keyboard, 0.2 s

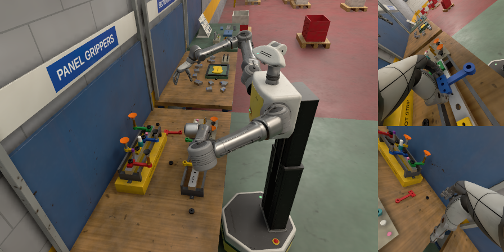R -80 801 1675, 0 100 0, -97 0 -25, 104, tips 9 -10 133, 25 112 135, 7 113 135, -11 113 131. L 12 997 1164, 0 100 -1, -19 -1 -98, 50, tips 13 -18 134, 26 -84 135, 7 -85 135, -12 -47 60. Base. Camera 1134, -3 58 81, 100 5 0

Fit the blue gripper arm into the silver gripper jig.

R> s1 L> d2 f3 w3 x15 thumb 0 -1 0
